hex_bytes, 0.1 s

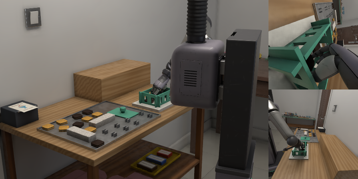R 108 593 1773, -29 91 28, -61 5 -79, 31, tips 12 10 104, 12 69 105, 5 37 62, -8 34 55. Base. Camera 1421, 0 30 95, 100 1 0

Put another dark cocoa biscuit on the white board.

7E781E8087F67FE7E59F380080080080080080080080080080080080080A8027F0
